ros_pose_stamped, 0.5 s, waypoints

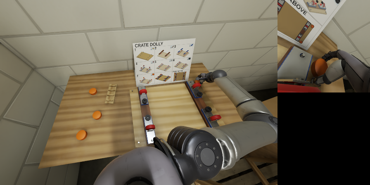R 353 -624 31, 0 0 -100, 77 -64 0, 64, tips 12 1 104, 20 77 105, 5 77 105, -8 34 55. Base. Head -23 57. Camera 114 -30 593, 50 -21 -84, -39 -92 0
pose: {position: {x: 0.3535, y: -0.6242, z: 0.0311}, orientation: {x: 0.906, y: 0.422, z: -0.001, w: 0.000}}
gripper: {position: 0.0641}
thumb: {thumb_x: 0.0124, thumb_y: 0.0008, thumb_z: 0.1043}
index: {index_x: 0.0198, index_y: 0.0775, index_z: 0.1053}
middle: {middle_x: 0.0050, middle_y: 0.0775, middle_z: 0.1051}
ring: {ring_x: -0.0084, ring_y: 0.0339, ring_z: 0.0547}
base: {forward: 0.0000, left: 0.0000, turn_left: 0.000}
head: {pan: -0.398, tilt: 0.999}

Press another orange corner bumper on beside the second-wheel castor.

pose: {position: {x: 0.3531, y: -0.6240, z: 0.0364}, orientation: {x: 0.906, y: 0.422, z: -0.001, w: 0.001}}
gripper: {position: 0.0645}
thumb: {thumb_x: 0.0124, thumb_y: 0.0002, thumb_z: 0.1047}
index: {index_x: 0.0203, index_y: 0.0772, index_z: 0.1054}
middle: {middle_x: 0.0042, middle_y: 0.0773, middle_z: 0.1051}
ring: {ring_x: -0.0084, ring_y: 0.0340, ring_z: 0.0548}
